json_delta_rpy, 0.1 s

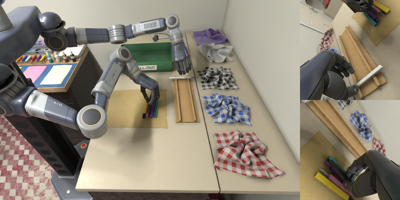R 539 -22 43, -1 -28 -96, 100 -5 0, 4, tips 15 37 124, 21 56 125, 4 56 125, -12 51 122, -27 52 109. L 697 165 71, 28 0 -96, 0 100 0, 26, tips 15 -26 124, 21 -67 125, 4 -67 125, -13 -68 121, -27 -70 109. Base. Camera 602 -637 641, -7 71 -70, 100 4 -7

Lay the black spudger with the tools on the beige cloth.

{"right": {"position": {"x": 0.2, "y": -0.2, "z": -1.2}, "grip": 0.00}, "left": {"position": {"x": -0.1, "y": 0.6, "z": -4.4}}}
